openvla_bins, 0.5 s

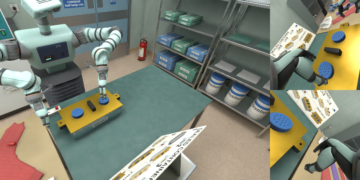R -413 152 671, -11 79 60, 58 54 -60, 29, tips 13 9 105, 13 66 106, 5 36 62. L -178 16 790, -6 76 65, -25 -64 73, 67, tips 13 1 105, 18 -79 105, 3 -79 105. Base. Camera 1517, 6 -76 -65

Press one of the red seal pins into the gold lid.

73 143 113 113 129 168 30 128 131 128 128 128 128 128 129 127 128 128 128 128 128 128 213 128 128 128 128 128 128 128 128 128 128 128 128
